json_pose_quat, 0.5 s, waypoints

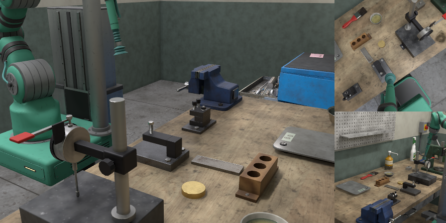R 126 423 265, 4 24 -97, 91 -42 -7, 40. Camera 707 912 398, -80 -50 -34, -53 85 -1
{"arm": {"position": [0.126, 0.423, 0.265], "rotation": [0.092, -0.838, -0.531, -0.082], "gripper": 0.040}}

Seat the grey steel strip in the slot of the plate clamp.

{"arm": {"position": [0.061, 0.538, 0.165], "rotation": [0.148, -0.693, -0.691, -0.146]}}
